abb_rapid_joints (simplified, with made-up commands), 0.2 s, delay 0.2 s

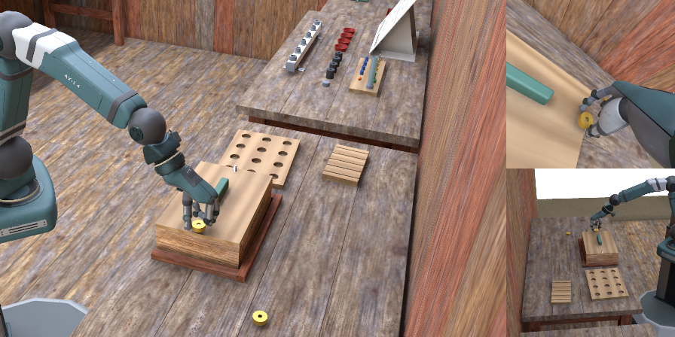R joints 54 9 106 28 0, 389 -432 105, 0 0 -100, 58 -81 0, 8, tips -2 31 125, 33 62 126, 6 45 69. Torso joints 469. Base. Camera 16 -1313 858, 41 73 -54, 89 -46 6
MoveAbsJ [54.2,9.5,105.9,27.6,-0.1], v10, fine, tool0;
g_MoveTo 7.6;
Set_thumb [-2.2,30.7,124.6];
Set_index [32.8,61.9,125.5];
Set_middle [6.4,44.7,68.9];
Set_torso [468.9];
Set_base [0.0,0.0,0.0];

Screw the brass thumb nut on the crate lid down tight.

g_MoveTo 0.0;
Set_thumb [7.9,38.7,124.3];
Set_index [25.4,53.8,123.8];
Set_middle [6.4,44.7,69.0];
